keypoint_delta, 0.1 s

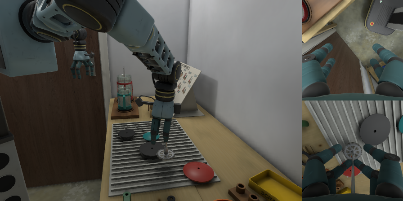R 29 314 561, -8 100 1, 18 0 98, 43, tips 19 -29 131, 19 30 131, -19 9 129, -19 -8 128. L -385 201 1075, 0 100 0, -44 0 -90, 80, tips 19 48 131, 19 -48 131, -19 -48 131, -19 48 131. Base. Camera 1201, 0 32 95, 100 1 0

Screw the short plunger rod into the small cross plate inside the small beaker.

R516474552503499494495499504i500500500m500486493r500513493 L500500500499501497503501505t500500500i500500500m500500500r500500500 B500500500
